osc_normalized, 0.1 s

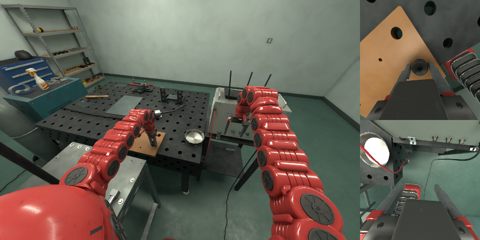R 718 -158 215, 0 0 -100, 0 -100 0, 80. L 649 351 40, 0 -1 -100, -49 -87 0, 48. Camera 167 23 742, 73 19 -65, 25 -97 0

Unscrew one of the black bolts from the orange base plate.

[0.000, 0.000, 0.000, 0.000, 0.000, 0.000, -1.00, 0.000, 0.000, 0.000, 0.000, 0.000, -0.331, -0.20]
